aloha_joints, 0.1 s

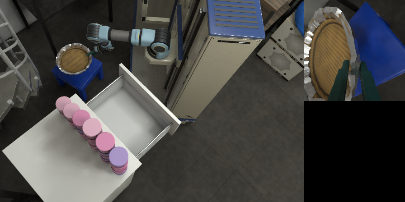R joints 97 93 -21 102 159 60 98, -32 -624 474, -3 -66 -75, -22 74 -64, 19. Torso joints 623. Camera 1105 -323 2503, -35 9 -93, -1 99 10
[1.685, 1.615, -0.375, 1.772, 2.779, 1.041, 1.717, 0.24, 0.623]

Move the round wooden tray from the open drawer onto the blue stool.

[1.704, 1.684, -0.367, 1.690, 2.790, 1.048, 1.710, 0.00, 0.623]
